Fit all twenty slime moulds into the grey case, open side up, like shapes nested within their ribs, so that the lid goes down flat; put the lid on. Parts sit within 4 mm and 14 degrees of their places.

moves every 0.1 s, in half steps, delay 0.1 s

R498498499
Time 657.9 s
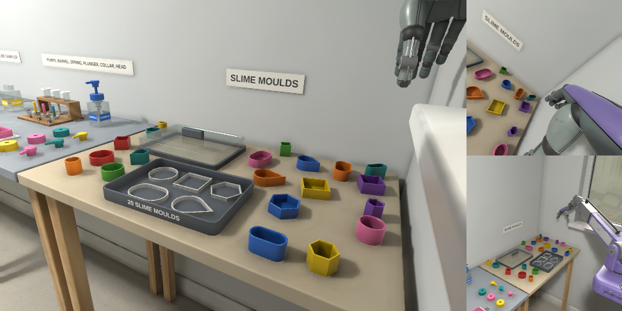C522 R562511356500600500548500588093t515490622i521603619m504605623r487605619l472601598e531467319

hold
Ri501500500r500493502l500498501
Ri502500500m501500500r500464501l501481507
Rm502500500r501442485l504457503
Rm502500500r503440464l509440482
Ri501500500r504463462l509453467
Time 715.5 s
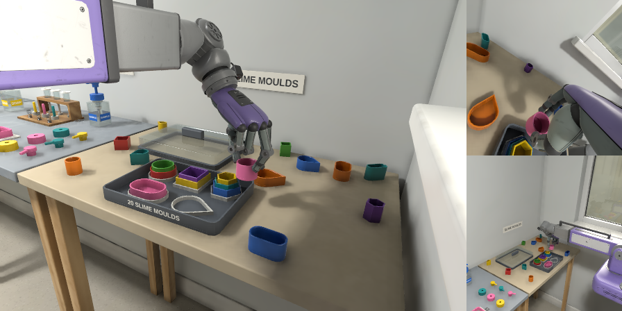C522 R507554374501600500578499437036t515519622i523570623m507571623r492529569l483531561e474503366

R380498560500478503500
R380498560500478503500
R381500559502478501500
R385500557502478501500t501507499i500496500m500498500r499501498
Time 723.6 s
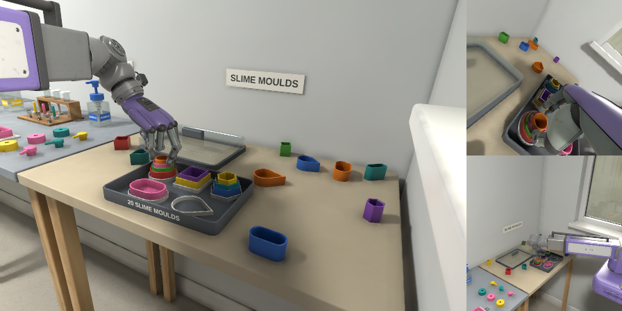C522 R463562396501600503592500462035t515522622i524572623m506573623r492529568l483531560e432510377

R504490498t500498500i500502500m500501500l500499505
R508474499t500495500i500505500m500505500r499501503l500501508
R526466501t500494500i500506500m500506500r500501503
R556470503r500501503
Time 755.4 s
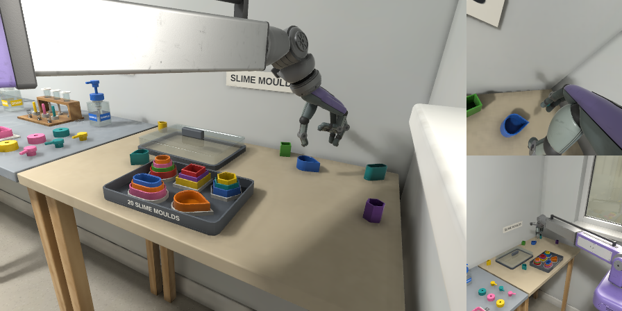C522 R557554409500600500598500521059t515510622i524584623m507584623r491531579l482532570e509504383

B523448501
B520455501
B515464500
B511475500
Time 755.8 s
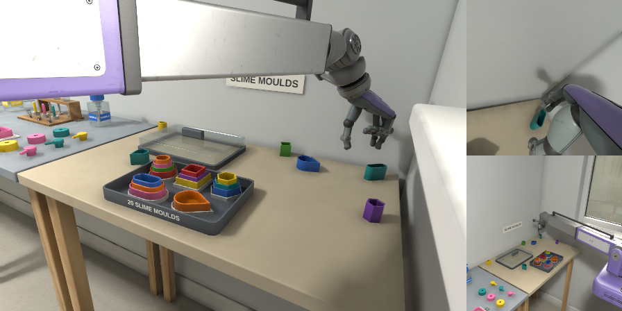C522 R580555408500600500598500522059t515510622i524584623m507584623r491531579l482532570e533503381

B506487500
hold
hold
hold
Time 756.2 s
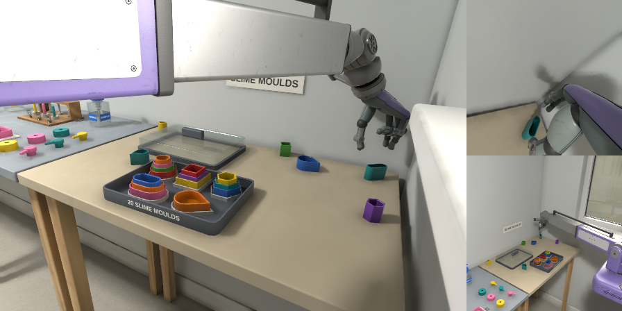C522 R585554407500600500598500522059t515510622i524584623m507584623r491531579l482532570e540503380

hold
hold
hold
R504498495
R509500492
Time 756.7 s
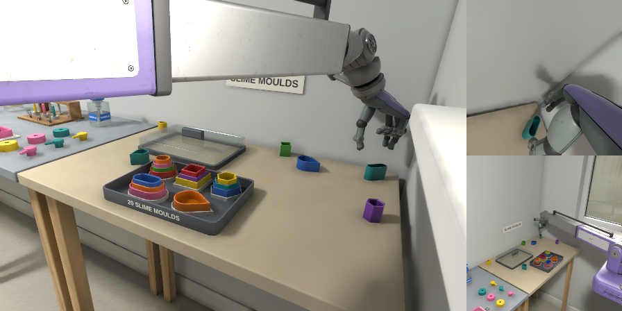C522 R585554407500600500598500522059t515510622i524584623m507584623r491531579l482532570e540504380

R515514489
R515526489
R509532492
R502528494
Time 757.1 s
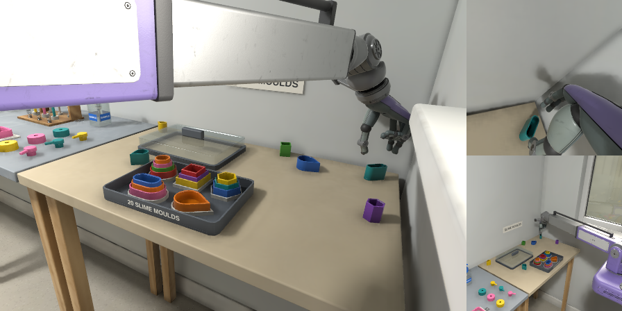C522 R588557406500600500598500522059t515510622i524584623m507584623r491531579l482532570e543506379

R500514497
R500502497
hold
hold
hold
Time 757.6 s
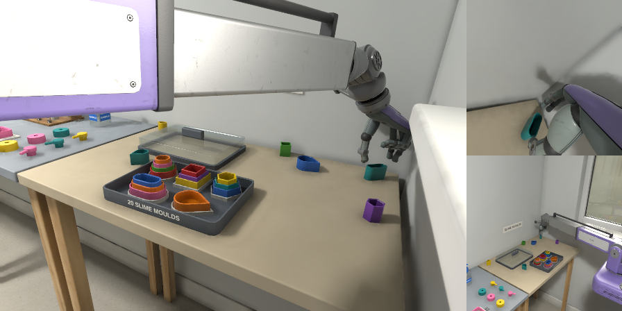C522 R588561405500600500598500522059t515510622i524584623m507584623r491531579l482532570e543510378

R498506499
R497516500t500502500i500497500m500498500
R497522500t500505500i500494500m500495500
R498520499t500508500i500494500
R500514497t500509500i500494500m500495500
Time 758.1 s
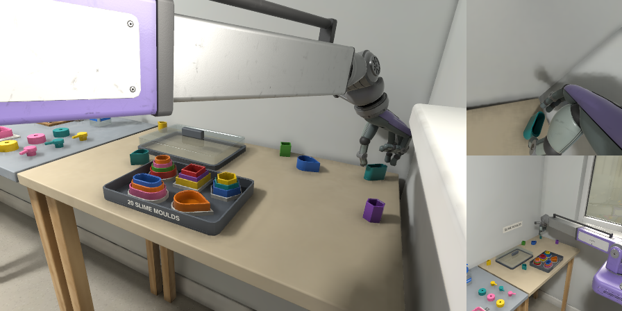C522 R588565405500600500598500522055t515512622i524581623m507582623r491531579l482532570e543512379

Ri500495500m500495500
Rt500495500i499500500m500495500
Rt500499499i499498500m500498499l500501500
Rt501505499i499497500m500498499r500499496l501500497
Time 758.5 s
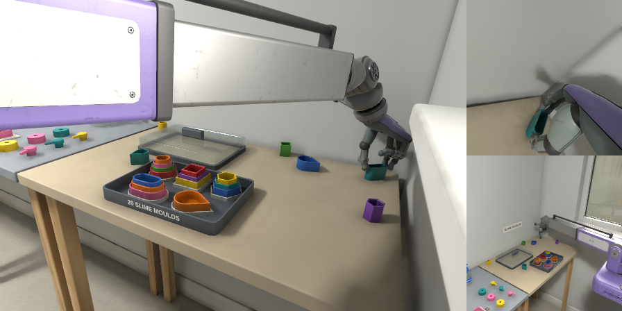C522 R588566405500600500598500522046t515516622i524577623m507578623r491531579l482532570e543514379

R497496497t501508499l501499496
R483480496500502500500t500508499i500496500m500498500r500499496
R461462490500504500500i500495500m500496500r500499496l501499496
R426440481500510500500i500494499r500499496
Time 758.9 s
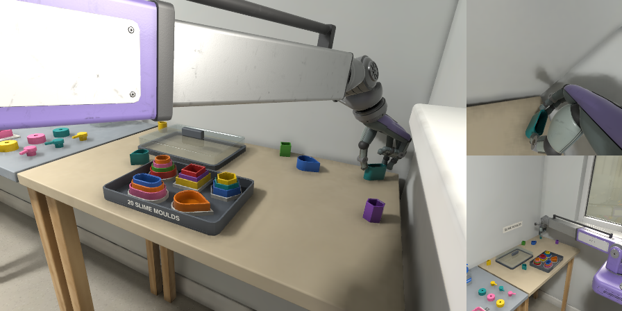C522 R587565405500600500598500521045t515517622i524577623m507578623r491530575l483531566e542513378

R398432475500514500500r500499496l501500496
R379446469500518500500t501507499r500499496l501500497
R368472466500520500500i499496500r500499496l501500497
R366490466499520502500r500499496l500500498
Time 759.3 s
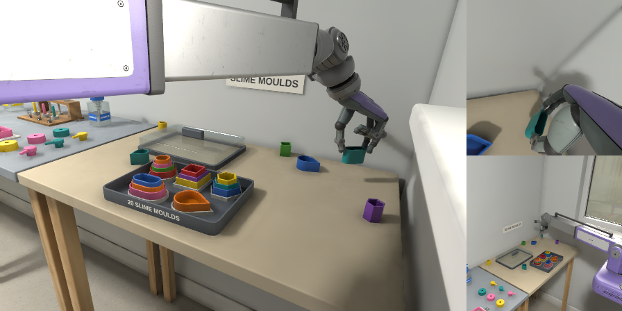C522 R568554400501600500599499512045t515516622i524575623m507577623r492529571l483531562e523503375

R363496466499520502500
R363498466499520502500
R363500466499520502500r500500497l501500500
R363500466499520502500
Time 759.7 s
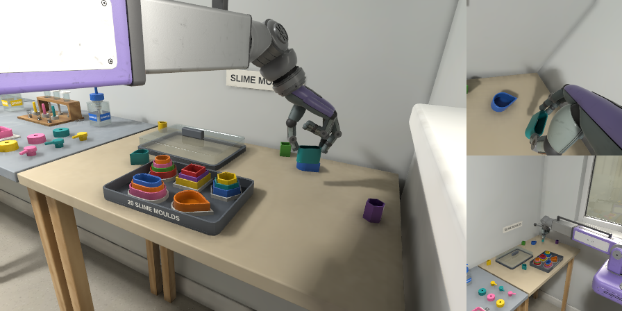C522 R540553394501600500600499498045t515516622i524576623m507577623r492528568l483531559e497502370

R363500466500520503500
R366500466500520503500
R366500466499520502500
R366500466499520502500
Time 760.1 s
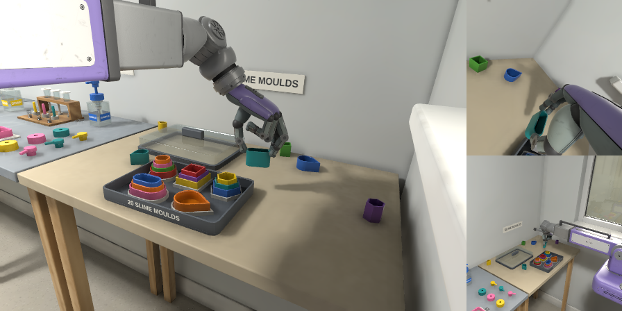C522 R512553387501600500599499484045t515516622i524576623m507577623r492528567l483531559e472502365

R366500466499520502500
R366500466499520502500
R367498467500518503500
R379498469500518503500
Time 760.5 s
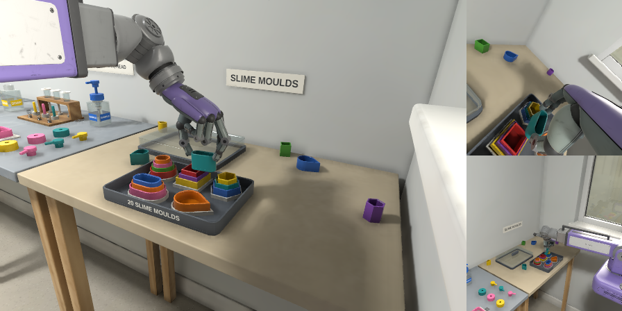C522 R484553380502600500595498470045t515516622i524576623m507577623r492528567l483531559e448503361

R396500473500516503500
R428508483497512503500
R461512490
R485510495
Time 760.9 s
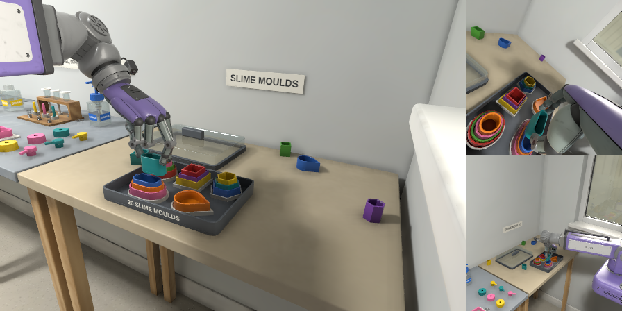C522 R463553375501600500592499460045t515516622i524576623m507577623r492528567l483531559e431503357

hold
hold
hold
hold
hold
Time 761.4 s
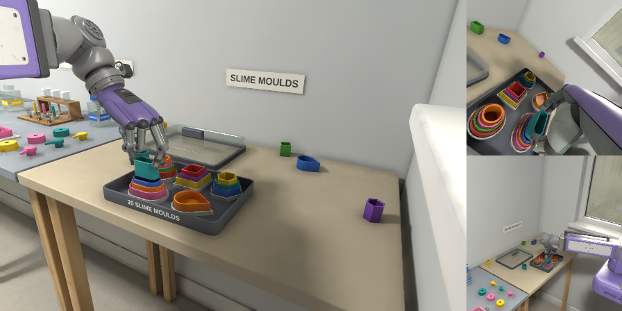C522 R461555374500600499591499459045t515516622i524576623m507577623r492528567l483531559e430504358

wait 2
R505500497502504507500
R507504495501506511500
R507512495499504510500
R503522497t501506499m500497499
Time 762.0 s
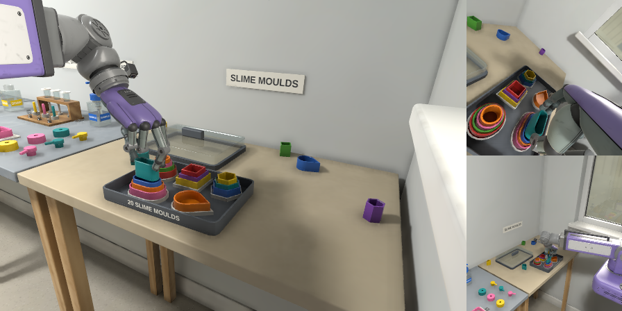C522 R461556374495600500590504457045t515516622i524576623m507577623r492528567l483531559e432503358

R500530497t500502500i500499500m500499500r500500499
R498532499t500499500i500501500m500501500r500500501l500500501
R501520498r499500500l499500500
R501508498t500499500i500501500m500501500r500500499l501500500
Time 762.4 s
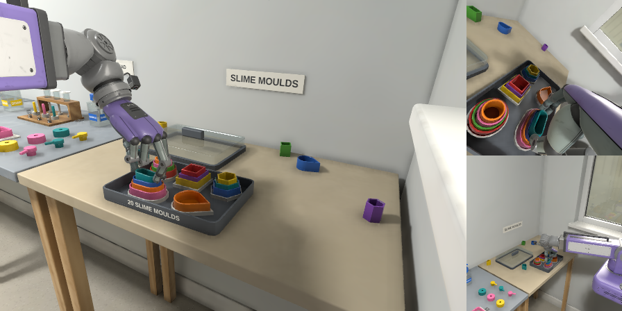C522 R461562374494600499590505457047t515515622i524577623m507577623r492528567l483531559e433508358

Rt500499500i500501500m500501500r500500499l501500500
Rt500497500i500504500m500504500
R501500498t500497500i500504500m500505500
Rt500498500m500503500
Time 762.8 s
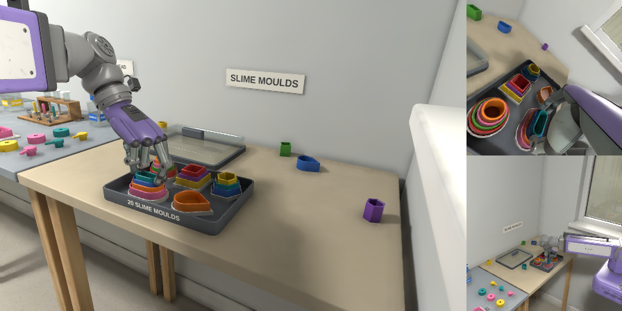C522 R461562374494600499590505457052t515513622i524579623m507580623r492528567l483531559e433508358

Rt500501500i500503500m500502500r500500503l500500502
R501490498500500497500i500501500r500502505l499501505
R501474498497500492500m500500499r500501505l500500504
R515466497497502492500t500503500i500497500m500496500r499503508l499502510
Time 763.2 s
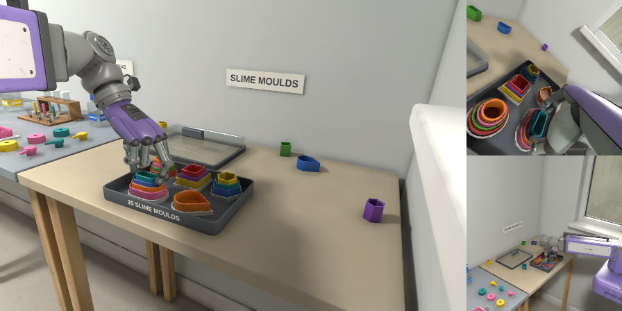C522 R462561374496600499590503457054t515513622i524582623m507583623r492529571l483531562e433508358

R539468494t500505500i500496500m500495500
R574478490498504499500i500496500m500495500
R607490487498504499500i500496500m500496500
R627498485501506498500i500497500
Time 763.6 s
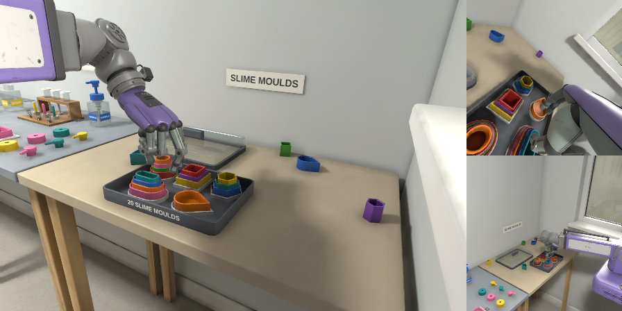C522 R472555373499600497589500455045t515517622i524578623m507577623r491532578l482532570e438504359

R636500483501506498500t500501500
R639498483501506498500t500502500
R642498483501506498500t500501500i499498500m500498500
R639500483503506497500t500506499i499495500m500496499r500499496l501499498
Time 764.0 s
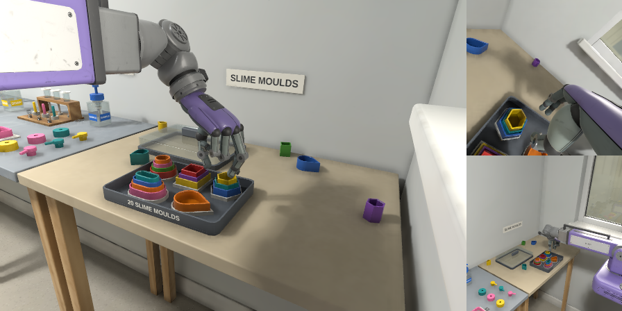C522 R500555370498600498587501451042t515519622i524576623m507575623r491532578l482532570e461504358

R640500481501506496500t499500500i500499500m500499500r500499500l501500501
R639500483500506497500t499500500i500501500m500501500
R639498483501506498500r500500501
R639498483503506497500
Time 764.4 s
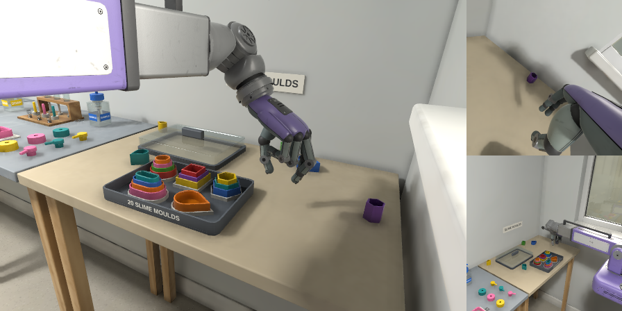C522 R529555366498600499585501447039t515520622i523574623m507574623r491531579l482532570e486504358

R638500482501506496500m500501500
R631506483500506497500
R621516486501506498500
R593526488
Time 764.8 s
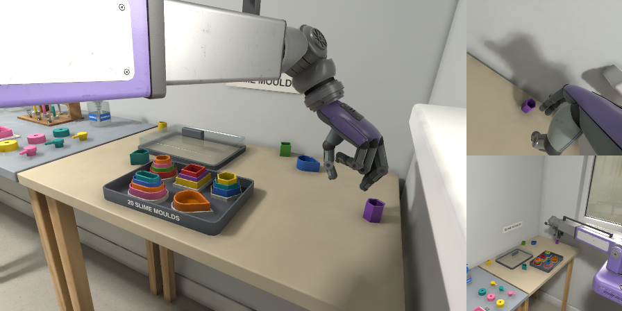C522 R557556363499600499583500444040t515520622i523574623m507575623r491531579l482532571e511505358

R558530492500502497500
R525522495500502497500
R507510498
hold
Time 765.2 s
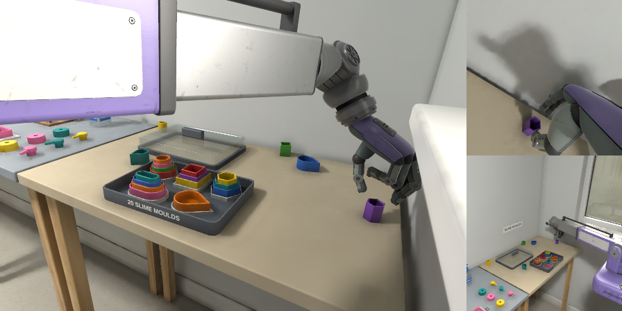C522 R568561362500600500581500442040t515520622i523575623m507575623r491531579l482532571e524509358

hold
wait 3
R498496499
hold
hold
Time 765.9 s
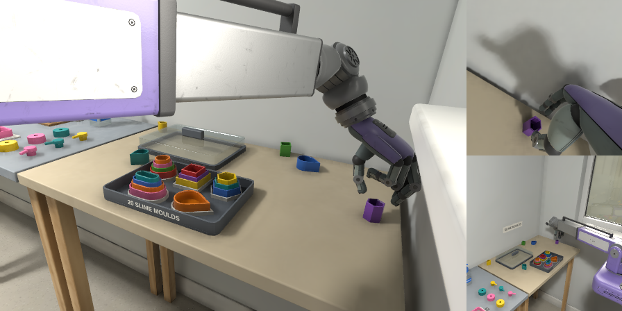C522 R568561362500600500581500442040t515520622i523575623m507575623r491531579l482532571e524510358

hold
R499508502
R499518502t500502500i500497500m500499500
R499524502t500505500i500494500m500495500
R498522499i500494500
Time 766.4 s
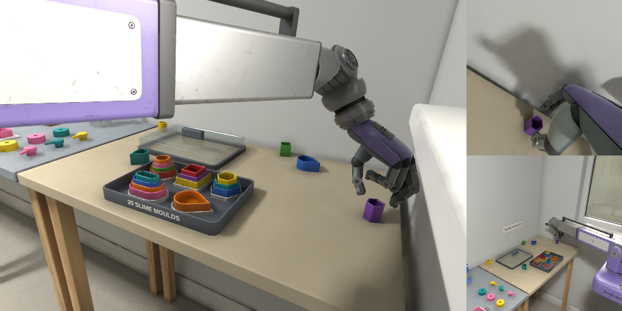C522 R567563362500600500581500442039t515520622i523574623m507575623r491531579l482532571e524511359

R498514499t500504500i500495500m500495500
Rt500504500i500497500m500495500
R501500498500498500500t500504500
R498496499t500502500i500497500m499500500r500500499
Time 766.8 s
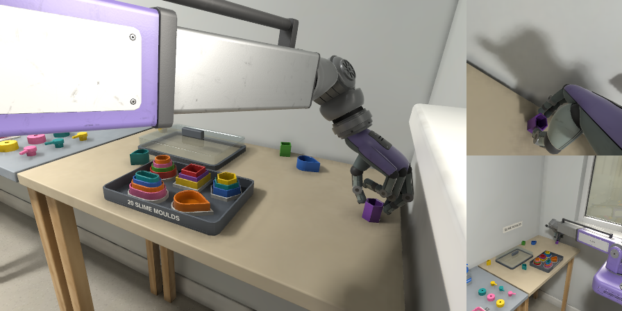C522 R567567362500600500581500442027t515525622i523568623m507569623r491531579l482532571e524514359

R490482499500496500500t501506498i500495499m500498499r500499496l501500497
R475462505500494500500l501499496
R444438513500484500500t501508498i499493499m500496499r500499496
R414424520500472500500r500499496l501499496
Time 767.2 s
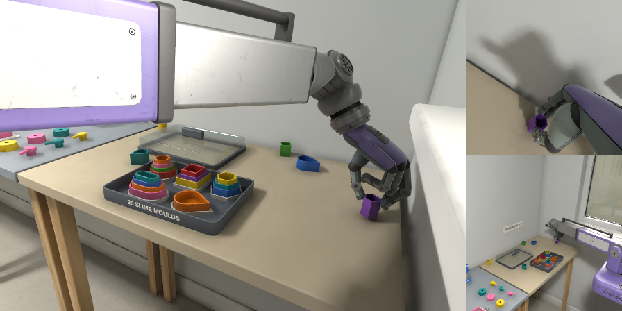C522 R565563363500600500583500444025t515526622i524566623m506568623r491531576l482532568e521511358

R386438525500464500500r500499496l501499496
R372466529502460501500t501508498r500499496l501500496
R368488534502458501500i500495499r500499496l501500497
R365496534500458500500r500499496l501500497
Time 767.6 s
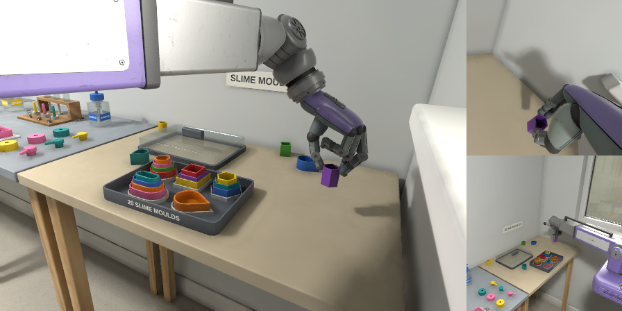C522 R544552368501600500594499465025t515526622i523565623m506567622r492530572l483531563e500501356

R365500534500458500500r500499496
R369502532500458503500
R380504529500462503500t502508498i499496499r500500497
R397506524502466501500r500501498
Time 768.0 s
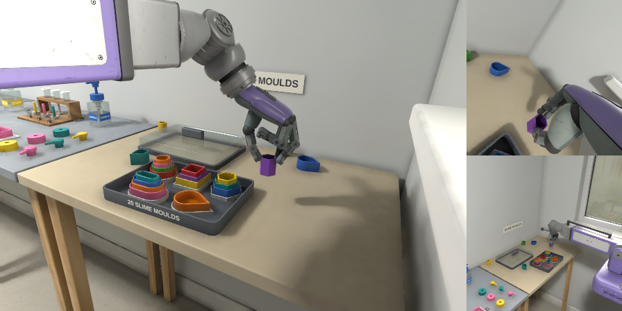C522 R516551375501600499600499495025t514526622i524565623m506567623r492528568l483530560e474501352

R430514516502476501500t502507498m500498499l500501501
R461518511500488503500t501509498i499494499r500501498
R485514505500496503500
Rr500500497l501500500
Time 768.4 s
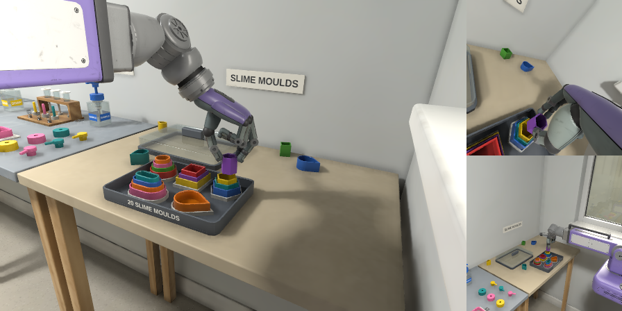C522 R500554379501600499599499512025t515526622i524566623m506567622r492529568l483531560e461503350

Rt501508498
hold
hold
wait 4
R501500496504508498500
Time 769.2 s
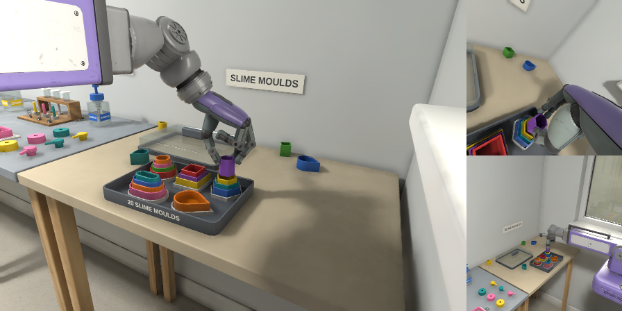C522 R500555379500600500599500513025t515527622i524566623m506567622r492529566l483531559e461504350

R502504494505514497500
R501514496504512495500
R500524497501504498500t501506499i499495499m500498500
R498530499t500502500i500498500m500499500r500500499
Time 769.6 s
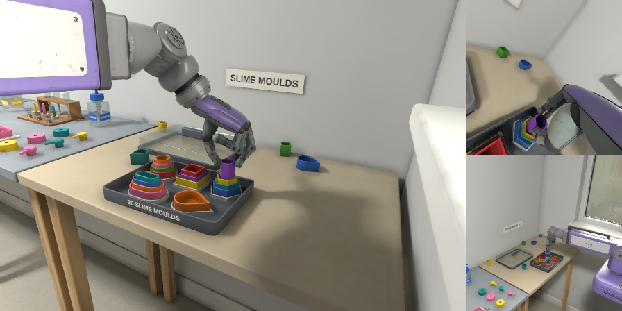C522 R500557379502600502600497506025t515527622i524566623m506567622r492529566l483531559e460505350

R500530497t500499500i500501500m500501500r500500501l500500501
R500520497r499500500l499500500
R500508497i500501500m500501500r500500499l501500500
Rt500499500i500501500m500501500r500500499l501500500
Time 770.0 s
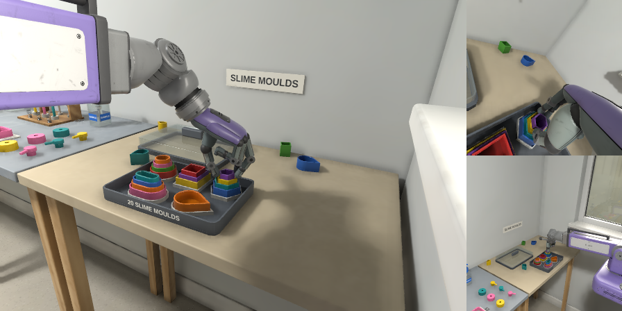C522 R500562379502600502600498506028t515525622i524567623m506568623r492529567l482531559e460510350

Rt500497500i500504500m500503500
Ri500505500m500503500
Ri500503500
Rt501500500i500503499r500500503l500500502
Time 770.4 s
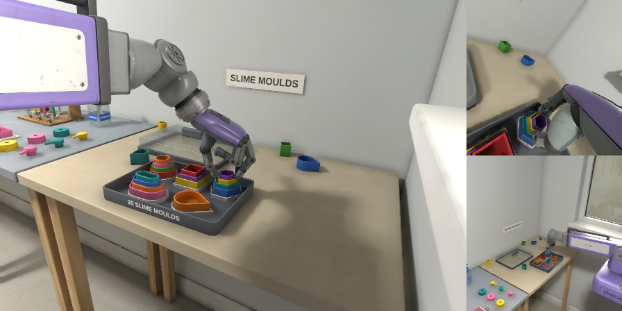C522 R500562379502600502600498506033t515522622i524571624m506571623r492529567l483531559e460510350

R501490498m500501500l500499505
R503474500500500503500t500498500i500504499m500503500r499500503l499501508
R509466511m500503500r499500503l499501506
R521468531500502503500r499501503l500501504
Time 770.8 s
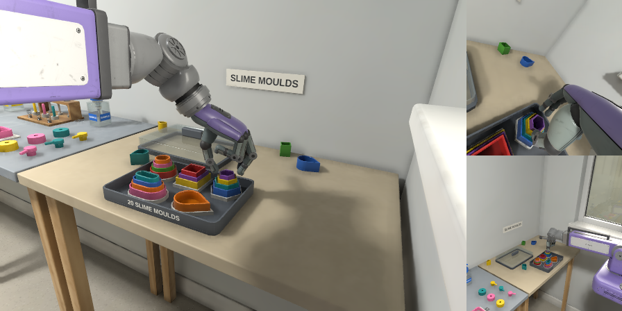C522 R500559379501600502600499506037t515522622i524574623m506573623r492529571l482531564e460508350

R540480558503506503500t500499500m500501500r500501503
R557490584504508501500r500501503l501501502
R568498601506508500500r500501503l501501502
R573498608507510498500i500499500r500501503l500501502
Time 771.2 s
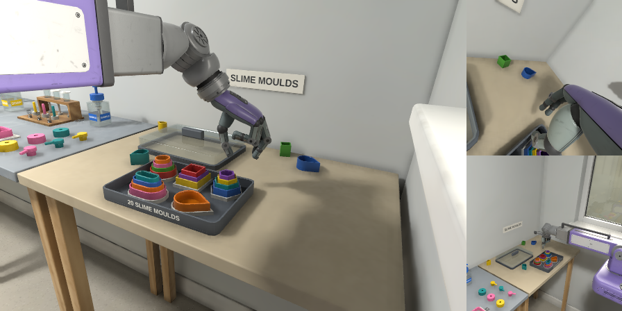C522 R509556393500600504600500502039t515520622i524575623m506575623r492530575l482531567e468505362

R575498609507510498500l500501502
R576498611507510498500l500501502
R576500611507510498500l500500502
R573498611507510498500
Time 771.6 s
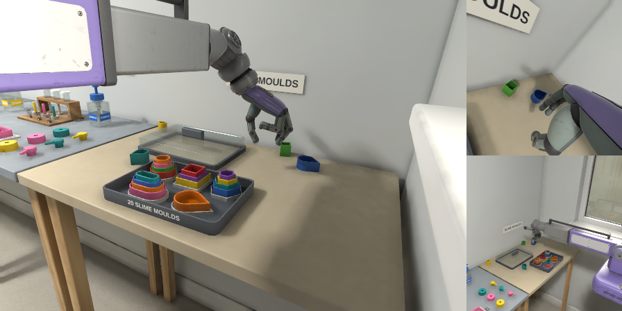C522 R525556416501600508600500495039t515520622i524575623m506575623r492531578l482532569e483505385

R567504600506508500500
R556514582506506500500
R538522557506504500500
R520526528504502498500
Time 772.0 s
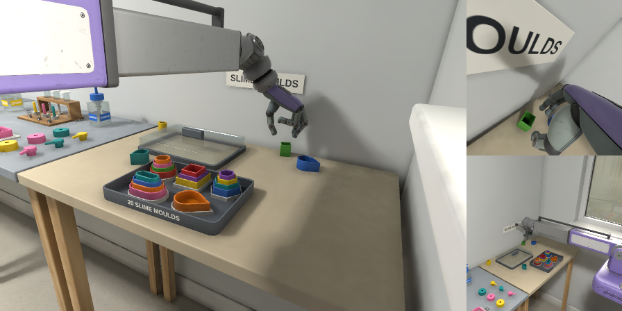C522 R538558436501599511599500489039t515520622i524575623m506575623r492531578l482532570e496506407

R508520509
hold
hold
hold
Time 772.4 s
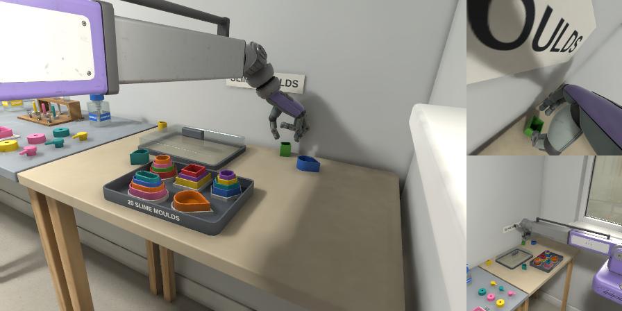C522 R539561439502599512599500489039t515520622i524575623m506575623r492531578l482532570e498510410

hold
R500510497
R500520497t500502500m500499500
R500524497500498500500t500505500i500497500m500495500
R498522499t500505500i500493500
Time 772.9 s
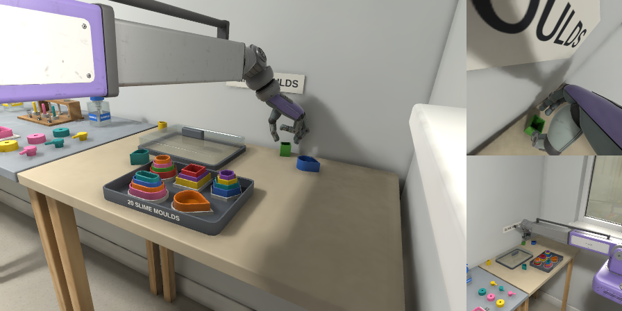C522 R539564439502599512599500489039t515521622i524575623m506575623r492531578l482532570e498512410

R501514498t500505500i500492500m500495500
R501504498t500504500i500497500m500495500
Rt500504500i500497500m500496500
R497496497t500503499i499500500m500499500
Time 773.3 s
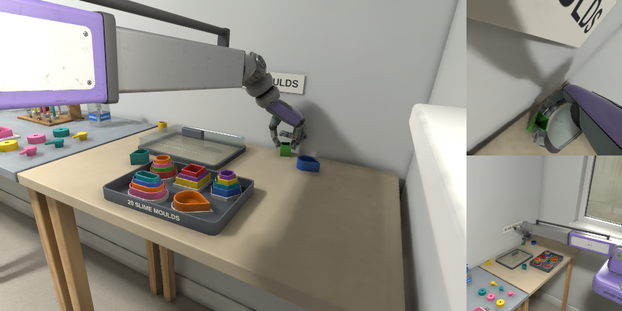C522 R539567439502599512599500489027t515526622i524568623m506568623r492531578l482532570e498515410

R491482492500502500500t501507498i499498500m500498499r500499496l501500497
R482462481500504500500l502499496
R459438459500508500500t500507498i500495499m500495498r500499496
R433430440500510500500r500499496l502499496
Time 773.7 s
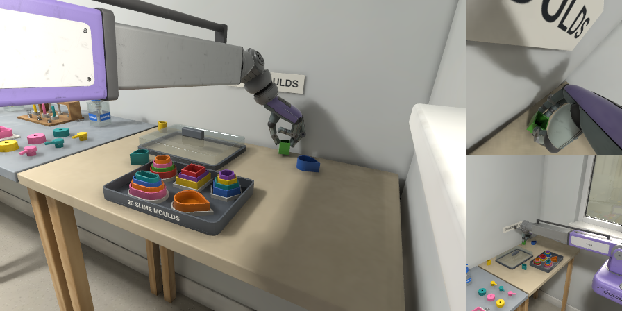C522 R538564437502599512599500488026t515528622i524568623m506568623r492531575l482532568e497512409

R412448421500514500500r500499496l501499496
R401474409500516500500r500499496l501500496
R397490405500518500500r500499496l501500497
R397496405499518502500t501508498r500499496l501500498
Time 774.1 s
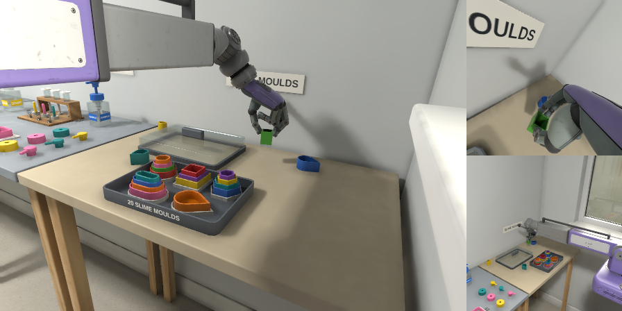C522 R521553423503599512598499479025t515527622i524567623m507567622r492529571l483530563e481504396

R397498405499516502500r500500496l501500498
R398500404499516502500
R398500407499518502500
R404500412499516502500r499500497
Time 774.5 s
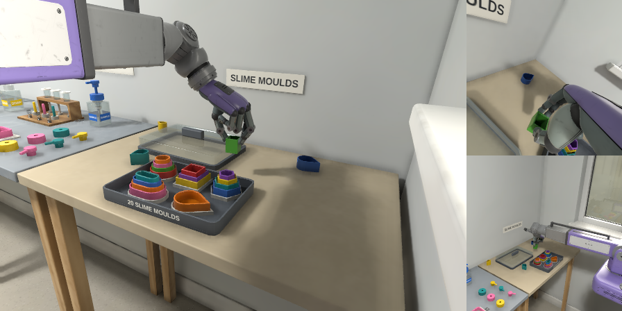C522 R500553403505599512595499468025t515527622i524567623m507567622r492529568l483530560e461503379

R421498426499514502500
R445500447499510502500
R470506471
R489512488499502502500
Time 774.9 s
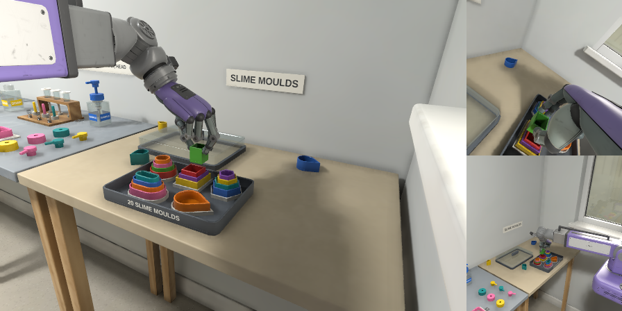C522 R483553388506599512591499459025t515527622i524567623m507567622r492529567l483530559e446503367

R497508497
hold
hold
R501500498
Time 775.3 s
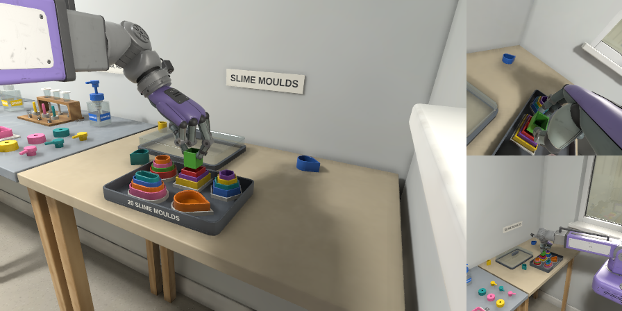C522 R482555387506599511591500458025t515527622i524567623m507567622r492529566l483530559e445504366

hold
R501500498500502500500
R501504498502504501500
R501510498503504500500
R501518498
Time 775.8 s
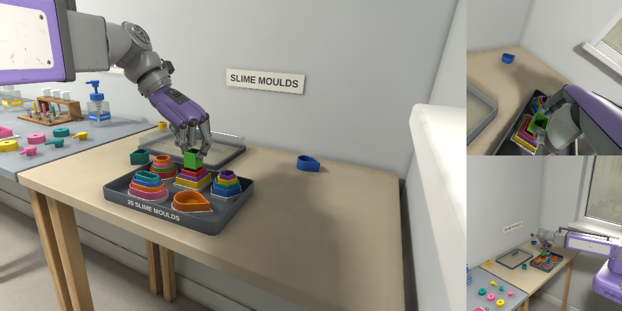C522 R482555387505599511590500456025t515527622i524567623m507567622r492529566l483530559e445505366

R500524497t501504499i500498500m500498500r500500499l500501500
R500526497t500499500i500499500m500499500r500500501l500500501
R500522497i500501500m500501500r500500501l500500501
R498512499r500500499l501500500
